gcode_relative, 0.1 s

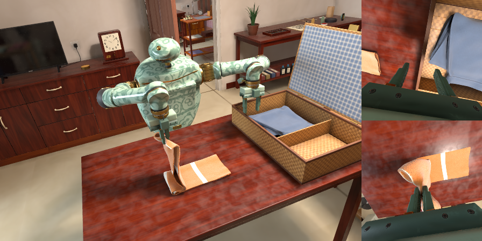R 622 -194 1012, 1 2 -100, 1 100 2, 7. L 507 296 956, 11 -8 -99, 8 99 -8, 60. Base. Camera 1447 -386 1596, -82 26 -51, 36 93 -10

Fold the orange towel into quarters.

T1 G91 G1 X0.1 Y-9.4 Z0.0 A0.3 B-0.2 C0.0 S4.2
